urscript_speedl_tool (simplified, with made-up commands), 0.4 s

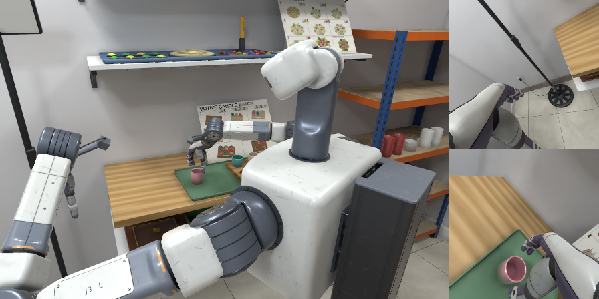R -111 590 1201, 0 100 0, -64 0 77, 71, tips 15 4 125, 24 89 126, 6 90 126, -10 40 66, -22 39 59. L -400 439 663, 0 100 0, 73 0 -68, 96, tips 15 12 123, 21 -106 124, 4 -106 125, -12 -107 122, -28 -104 102. Base. Camera 675, 1 39 92, 100 -2 0

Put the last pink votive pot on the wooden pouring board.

right: speedl(in_tool([0.001, 0.002, 0.030, 0.00, 0.00, 0.00]), a=5)
right: rq_move(84)
right: set_thumb([0.000, 0.012, 0.000])
right: set_index([0.000, -0.015, 0.000])
right: set_middle([0.000, -0.016, 0.000])
right: set_ring([0.000, 0.000, 0.000])
right: set_little([0.000, 0.000, 0.000])
left: speedl(in_tool([0.000, 0.000, 0.000, 0.00, 0.00, 0.00]), a=5)
left: rq_move(0)
left: set_thumb([0.000, 0.000, 0.000])
left: set_index([0.000, 0.000, 0.000])
left: set_middle([0.000, 0.000, 0.000])
left: set_ring([0.000, 0.000, 0.000])
left: set_little([0.000, 0.000, 0.000])
set_base([0.000, 0.000, 0.000])
